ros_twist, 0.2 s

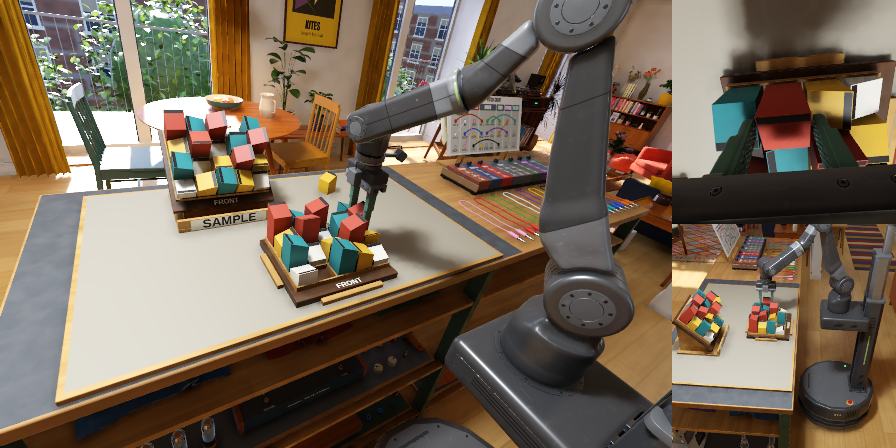R 505 171 128, 0 0 -100, -100 -1 0, 54. Base. Camera -74 625 515, 71 -48 -51, -48 -87 14

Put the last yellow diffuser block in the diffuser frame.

twist: {linear: {x: -0.004, y: 0.000, z: 0.015}, angular: {x: 0.00, y: 0.00, z: 0.00}}
gripper: {position: 0.054}
cmd_vel: {linear: {x: 0.000, y: 0.000}, angular: {z: 0.00}}
